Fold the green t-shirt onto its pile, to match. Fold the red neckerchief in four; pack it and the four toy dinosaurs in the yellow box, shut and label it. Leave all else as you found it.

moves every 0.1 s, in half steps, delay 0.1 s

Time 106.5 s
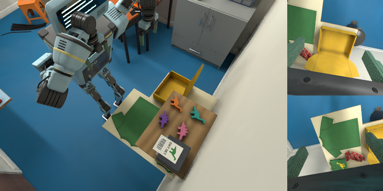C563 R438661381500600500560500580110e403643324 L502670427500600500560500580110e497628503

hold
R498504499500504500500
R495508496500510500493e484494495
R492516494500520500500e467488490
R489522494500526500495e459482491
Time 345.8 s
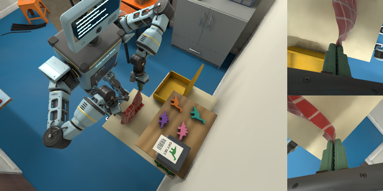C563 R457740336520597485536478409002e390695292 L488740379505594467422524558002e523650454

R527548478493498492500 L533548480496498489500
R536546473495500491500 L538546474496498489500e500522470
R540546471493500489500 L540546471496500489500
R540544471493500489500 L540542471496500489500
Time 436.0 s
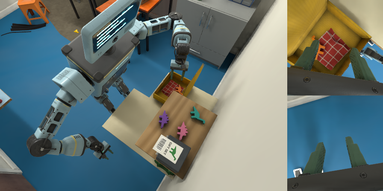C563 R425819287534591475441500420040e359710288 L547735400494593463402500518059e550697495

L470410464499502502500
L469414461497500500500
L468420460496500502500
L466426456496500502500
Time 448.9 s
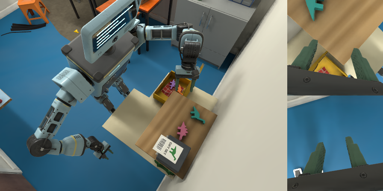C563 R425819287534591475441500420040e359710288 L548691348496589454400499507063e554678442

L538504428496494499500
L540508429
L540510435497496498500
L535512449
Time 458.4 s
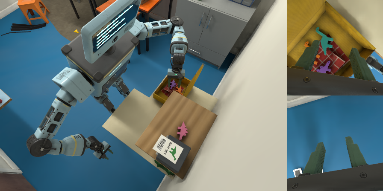C563 R425819287534591475441500420040e359710288 L545749395496593463401500511058e550703493

L487406485499502502504
L486404482497502500500
L487402477497502500500
L485400471496504502500
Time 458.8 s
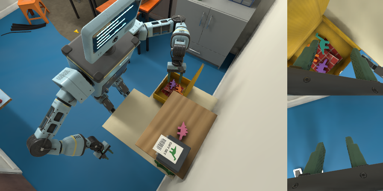C563 R425819287534591475441500420040e359710288 L542727391495592461401500512062e553696487

L485402468496504502500
L484410465496502499500e512458451
L485418461496502499500
L483432457496502502500
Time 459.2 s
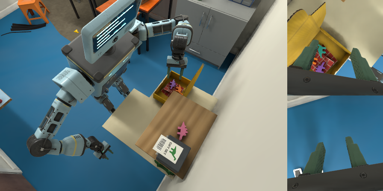C563 R425819287534591475441500420040e359710288 L539707383494591458401500514062e556687476

L484446452496502502500
L489456439494504501500
L495460425494506501504
L501466410494506501500
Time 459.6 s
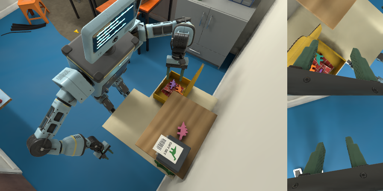C563 R425819287534591475441500420040e359710288 L536697370492589455402500517066e557682461

R500500500501500498500 L506468401494504501500
L508476398494504501500
L510482399493506499500
L510490406493504499500
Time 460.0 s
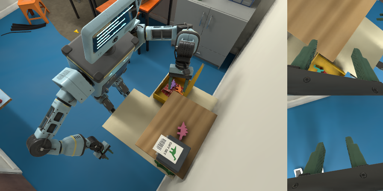C563 R425819287534591475441500420040e359710288 L538691348489587453402500521066e554679442

L509496413494502501503
L509500416494502501500
L511502417494502501496
L511504420
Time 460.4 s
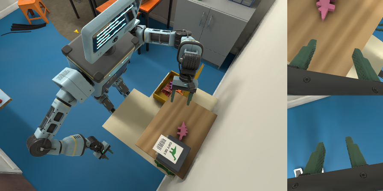C563 R425819287534591475441500420040e359710288 L540691330487586450403499524069e549677426

L512506423496502499500
L512508426496502499500
L512510429496500499500
L513510441496500499500
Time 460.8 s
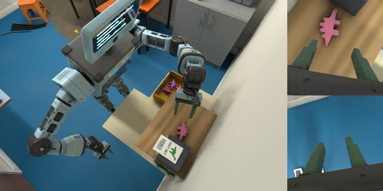C563 R425819287534591475441500420040e359710288 L542692313486585449403500525065e540676412

L509510459
L506506479497500500500
hold
hold
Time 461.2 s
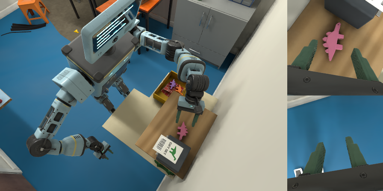C563 R425819287534591475441500420040e359710288 L543694308486584447403500525065e536675407

hold
L500512490500498500500
L498524480500496500500
L494536475500492500500
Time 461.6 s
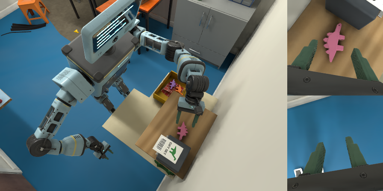C563 R425819287534591475441500420040e359710288 L543696306487584447403500524065e536677406

L495540474500490500500
L498538480
L499532489
L498524496
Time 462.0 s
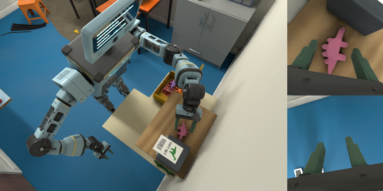C563 R425819287534591475441500420040e359710288 L542704302489584447402500520065e534680404

L498516499
L500508500
hold
L500500500500500500469
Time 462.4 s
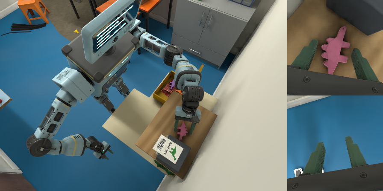C563 R425819287534591475441500420040e359710288 L542706302489584447402500520065e535682404

hold
hold
hold
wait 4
L500490500
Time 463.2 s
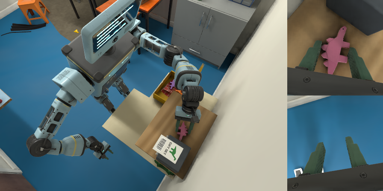C563 R425819287534591475441500420040e359710288 L542706302489584447402500520051e535682404

L500480503
L501472508
L502468517
L502470527
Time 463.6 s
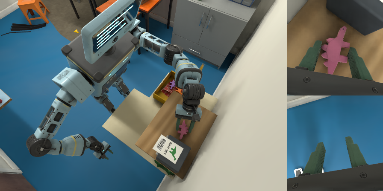C563 R425819287534591475441500420040e359710288 L542701303489584447402500520051e535679405

L499476537501502498500
L491482554503504500500
L482482572503504500500
L476486590503504500500
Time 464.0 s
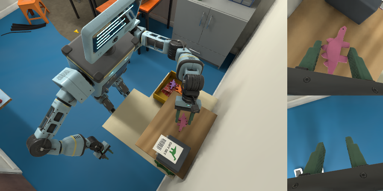C563 R425819287534591475441500420040e359710288 L540696317489585448402501522051e543678415

L473490600503506500500
L473494603504506501500
L474496602
L478500597504504501500e527502579
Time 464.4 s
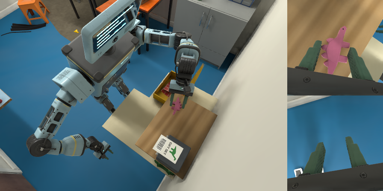C563 R425819287534591475441500420040e359710288 L534694339488585449403501524051e552680433

L482508592504506501500
L484516592504506501500
L488528594506506499500
L490534594506506499500
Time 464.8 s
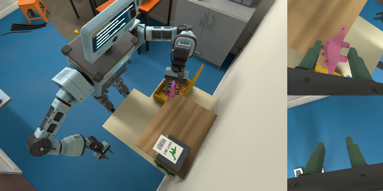C563 R425819287534591475441500420040e359710288 L531698359487587452404501528051e556683450

L492540592504504501500
L495544585504504501500
L498548577506506499500
L503554565506506499500
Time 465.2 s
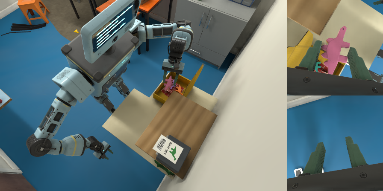C563 R425819287534591475441500420040e359710288 L530708377485588455405500532051e557689468

L506560558506506499500
L508572555506508499500
L511582551507508498500
L512590547505506496500e483526561
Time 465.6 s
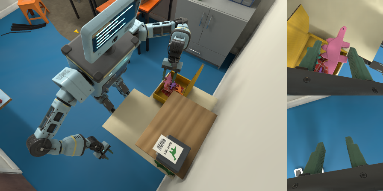C563 R425819287534591475441500420040e359710288 L531722387484590459407500536051e554696482

L511594544505506496500
L508594539506506499500
L507590531506506499500
L504588521
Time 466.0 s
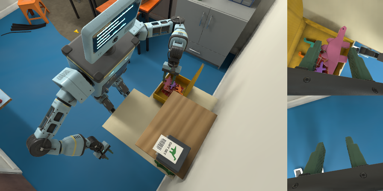C563 R425819287534591475441500420040e359710288 L533745397483592464409499541051e550702492

L502582517501502498500
L502580514
L503578512
L501576511e490518510
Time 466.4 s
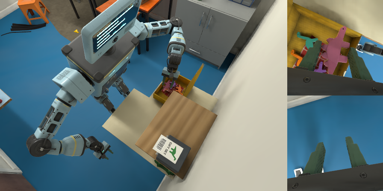C563 R425819287534591475441500420040e359710288 L534761399484592465409500542051e548708496

L500576510e491516508
L501576506
L499572504
L500558503
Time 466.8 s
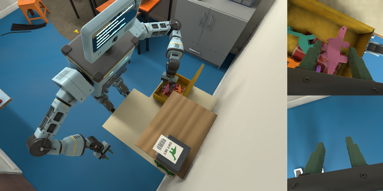C563 R425819288534591475441500420040e359710288 L534778401484592465409500542051e546713496

L502540501
L500520500
L500506500
hold
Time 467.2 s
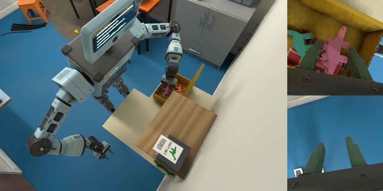C563 R425819287534591475441500420040e359710288 L534783401484592465409500542051e545715496

hold
L500504500
L500510503
L500518503
L500522503
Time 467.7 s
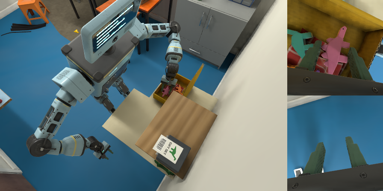C563 R425819287534591475441500420040e359710288 L534785402484592465409500542051e545716496

L498524503
L498522503
L500518503
L502514501500500500514
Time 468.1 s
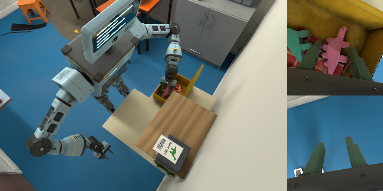C563 R425819287534591475441500420040e359710288 L533790402484592465409500542051e545718496

L500508500500500500506
hold
hold
hold
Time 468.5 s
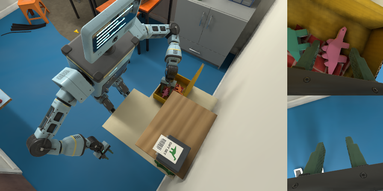C563 R425819287534591475441500420040e359710288 L533791402484592465409500542057e544718496

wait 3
L500490500
L502480501
L503466502
L502458504
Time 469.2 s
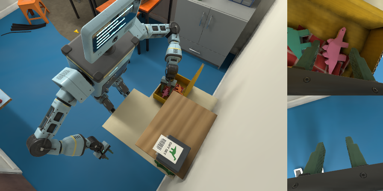C563 R425819287534591475441500420040e359710288 L534787403484592465409500542057e545717497

L504452505499498502500
L508448506497494500500
L511444509494486501500
L517442511490476503500
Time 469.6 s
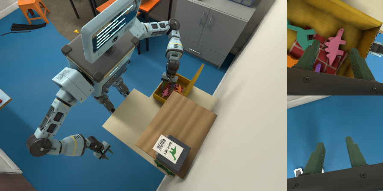C563 R425819287534591475441500420040e359710288 L535776404486591462407501537057e544711501

L523440516489472504500
L528438522489472504500
L534434529489472501500
L537434531490472503500
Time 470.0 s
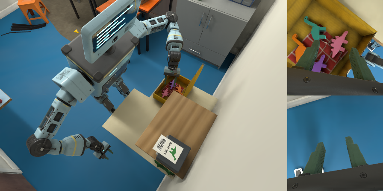C563 R425819287534591475441500420040e359710288 L543760410494587451401501513057e539703512

L532444527492478504500
L524460521493484502500
L513478510
hold
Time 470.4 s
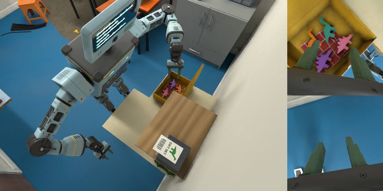C563 R425819287534591475441500420040e359710288 L547752413498585447400500503057e534697518

L500500500500500500500
hold
R500500497
R498500496 B500501500
R495500494 B500504500
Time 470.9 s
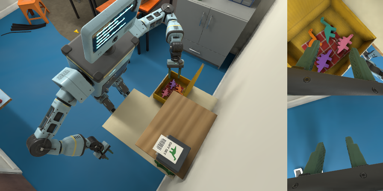C563 R425819287534591475441500420040e359710288 L547752413498585447400500503057e534697518

R493500489 B500506500
R491500488 L502502501 B500508500
R489500484 B500510500
R485500481 B500512500
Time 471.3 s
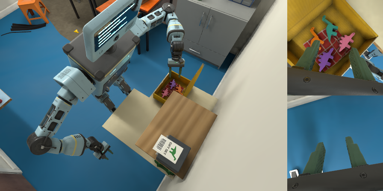C563 R425819287534591475441500420040e360708291 L549752416498585447400500503057e536697521

R484498478 B500514500
R483498477 B500515500
R483500477 B500515500
R483502477 B500515500
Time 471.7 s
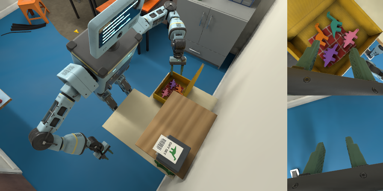C563 R425819287534591475441500419040e363706297 L553753421498585447400500503057e540697526

R481500475 B500515500
R483500477 B500514500
R485500481 B500513500
R486500482 B500512500
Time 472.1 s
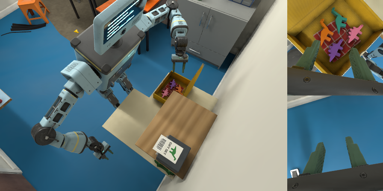C563 R425819287534591475441500420040e365704302 L557753426498585447400500503057e544697531

R488500483 B500510500
R490500487 B500508500
R493500489 B500505500
B500503500
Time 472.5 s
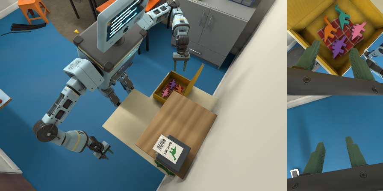C563 R425819287534591475441500420040e367703305 L559753429498585447400500503057e546697534

hold
hold
hold
R505486496498498499500 L511492506497504500503
R512468491498498496500 L523482513494508501497
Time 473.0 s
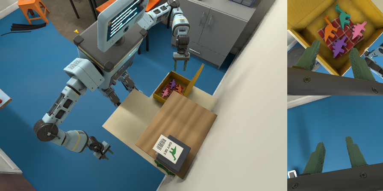C563 R425818287534591475441500419040e367702305 L559752429498585447400500504057e546696535

R519450485496496495500 L537472518489512501500
R525440484496496495500 L545466520486516502500
R529434482496494495500 L551464519486518502500
R529432482495494494503 L554466519488518503496
